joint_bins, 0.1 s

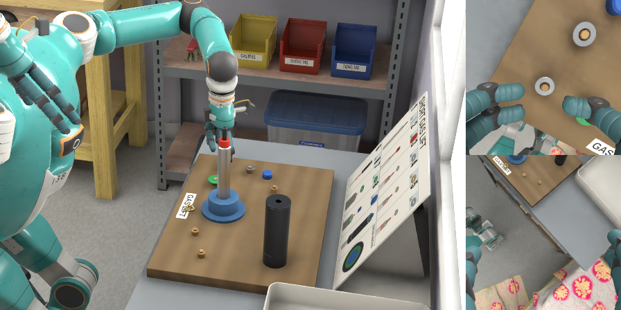R joints 107 131 -22 113 -37 105 -101, 272 -343 440, 37 24 -90, 75 -65 13, 126, tips 0 -75 146, 12 74 147, -12 74 147. L joints 97 70 -65 117 -91 88 10, 461 183 63, 0 -1 -100, 51 -86 1, 34, tips 0 26 130, 12 -25 131, -12 -25 131. Torso joints 371. Base. Camera 760 -1385 1040, -14 84 -52, 98 18 2

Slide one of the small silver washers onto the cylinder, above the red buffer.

128 128 128 128 128 128 128 255 128 128 128 128 128 128 128 128 128 127 127 127 127 126 127 128 67 128 127 128 128 128 128 128 128 128 128 128 128 128
